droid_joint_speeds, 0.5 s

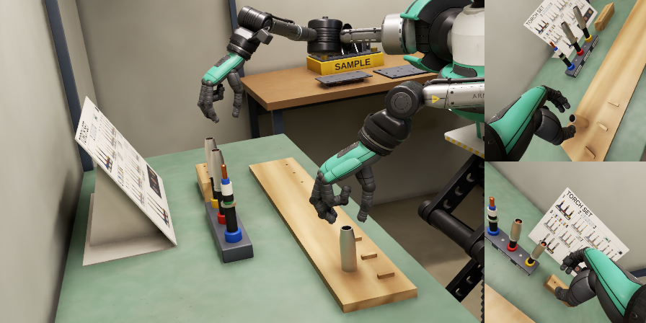R joints 94 48 -72 96 67 -77 39, 595 -176 198, 0 1 -100, 99 14 0, 34, tips 15 22 124, 24 72 126, 6 71 125, -10 41 66, -22 39 59. L joints 118 81 -113 119 85 -50 11, 476 264 104, 0 1 -100, -87 50 1, 34, tips 15 -22 124, 24 -71 125, 6 -71 125, -10 -40 66, -21 -39 59. Torso joints 251. Base. Camera 774 1107 519, -15 -93 -32, -97 20 -12

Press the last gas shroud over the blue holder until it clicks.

[-0.24, 0.66, 0.21, 0.21, 0.64, 0.25, -1.09, 0.64, 0.000, 0.000, 0.000, 0.000, 0.000, 0.000, 0.000, 0.000, 0.000, 0.000, 0.000, 0.000, 0.000, 0.000, 0.000, 0.00, 0.00, 0.00, 0.00, 0.00, 0.00, 0.00, 0.64, 0.000, 0.000, 0.000, 0.000, 0.000, 0.000, 0.000, 0.000, 0.000, 0.000, 0.000, 0.000, 0.000, 0.000, 0.000, 0.000, 0.000, 0.000, 0.000]
